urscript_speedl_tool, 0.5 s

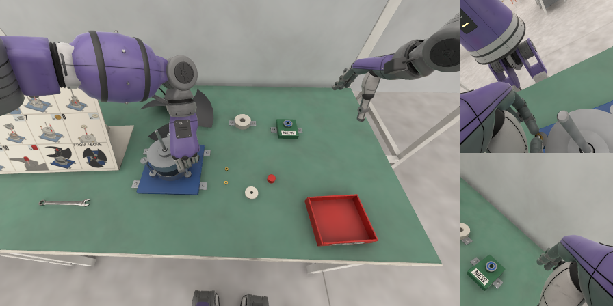R 301 327 391, 0 100 0, -15 0 99, 96, tips 15 -12 123, 21 106 124, 4 106 125, -13 107 122. L -122 444 282, -6 100 4, -17 -5 98, 0, tips 18 -35 106, 19 -55 108, 7 -44 67, -10 -41 59. Base. Head 4 55. Camera 536, 0 82 57, 100 0 0

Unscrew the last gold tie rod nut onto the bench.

speedl(in_tool([0.000, 0.000, 0.000, 0.00, 0.00, 0.00]), a=5) # right
rq_move(0) # right
set_thumb([0.000, 0.000, 0.000]) # right
set_index([0.000, 0.000, 0.000]) # right
set_middle([0.000, 0.000, 0.000]) # right
set_ring([0.000, 0.000, 0.000]) # right
speedl(in_tool([0.000, 0.007, -0.002, 0.09, 0.09, -1.68]), a=5) # left
rq_move(254) # left
set_thumb([0.000, 0.000, 0.000]) # left
set_index([0.000, 0.000, 0.000]) # left
set_middle([0.000, 0.000, 0.000]) # left
set_ring([0.000, 0.000, 0.000]) # left
set_base([0.000, 0.000, 0.000])
set_head([0.00, 0.00])
